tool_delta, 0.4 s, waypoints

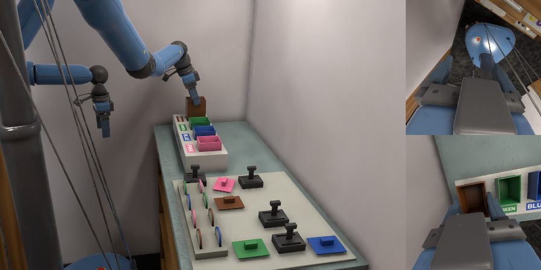R -21 461 1454, 33 94 7, 18 0 -98, 59. L -387 552 1315, 0 100 0, 44 0 -90, 94. Base. Camera 617, 1 40 92, 100 -2 0

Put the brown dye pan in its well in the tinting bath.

R498501507499500501490 L500500500 B500500500
